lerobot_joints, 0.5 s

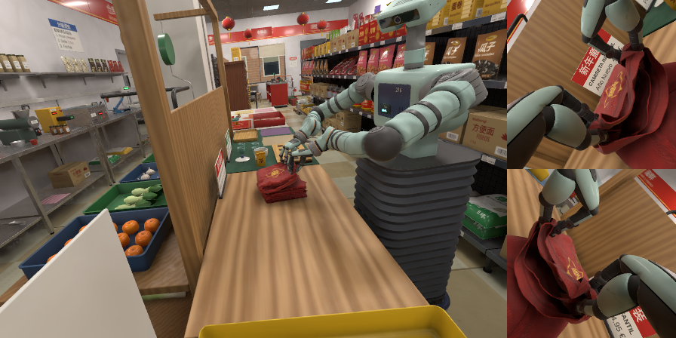R joints 43 51 -55 120 30 -68 70, 496 -117 941, 38 2 -92, 82 46 35, 4, tips 11 27 105, 19 42 106, 2 44 107. L joints 70 34 -82 111 36 -90 105, 492 -4 939, 38 3 -92, -86 39 -34, 0, tips 14 -28 105, 20 -39 105, 4 -39 106. Torso joints 294. Base. Camera 711 891 1333, -6 -93 -37, -99 11 -10
{"right_j1.pos": 43.0, "right_j2.pos": 51.3, "right_j3.pos": -55.1, "right_j4.pos": 120.1, "right_j5.pos": 30.0, "right_j6.pos": -67.9, "right_j7.pos": 70.4, "right_grip.pos": 4, "right_thumb_x.pos": 11.3, "right_thumb_y.pos": 26.7, "right_thumb_z.pos": 105.3, "right_index_x.pos": 19.1, "right_index_y.pos": 42.2, "right_index_z.pos": 105.6, "right_middle_x.pos": 2.3, "right_middle_y.pos": 43.6, "right_middle_z.pos": 106.6, "left_j1.pos": 70.0, "left_j2.pos": 33.9, "left_j3.pos": -81.7, "left_j4.pos": 110.6, "left_j5.pos": 35.7, "left_j6.pos": -89.5, "left_j7.pos": 104.9, "left_grip.pos": 0, "left_thumb_x.pos": 14.0, "left_thumb_y.pos": -27.5, "left_thumb_z.pos": 105.2, "left_index_x.pos": 19.9, "left_index_y.pos": -38.9, "left_index_z.pos": 104.5, "left_middle_x.pos": 4.2, "left_middle_y.pos": -39.2, "left_middle_z.pos": 106.3, "t1.pos": 293.5, "forward.pos": 0.0, "left.pos": 0.0, "turn_left.pos": 0.0}

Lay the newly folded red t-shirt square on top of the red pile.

{"right_j1.pos": 40.9, "right_j2.pos": 51.3, "right_j3.pos": -56.4, "right_j4.pos": 119.7, "right_j5.pos": 24.5, "right_j6.pos": -65.4, "right_j7.pos": 71.5, "right_grip.pos": 0, "right_thumb_x.pos": 14.1, "right_thumb_y.pos": 43.2, "right_thumb_z.pos": 100.2, "right_index_x.pos": 17.1, "right_index_y.pos": 33.3, "right_index_z.pos": 101.9, "right_middle_x.pos": 3.6, "right_middle_y.pos": 36.0, "right_middle_z.pos": 102.8, "left_j1.pos": 67.8, "left_j2.pos": 33.0, "left_j3.pos": -83.0, "left_j4.pos": 110.3, "left_j5.pos": 31.3, "left_j6.pos": -90.0, "left_j7.pos": 106.5, "left_grip.pos": 0, "left_thumb_x.pos": 14.2, "left_thumb_y.pos": -42.1, "left_thumb_z.pos": 100.8, "left_index_x.pos": 17.0, "left_index_y.pos": -31.5, "left_index_z.pos": 101.6, "left_middle_x.pos": 4.2, "left_middle_y.pos": -34.0, "left_middle_z.pos": 103.5, "t1.pos": 292.9, "forward.pos": 0.0, "left.pos": -0.2, "turn_left.pos": 0.0}
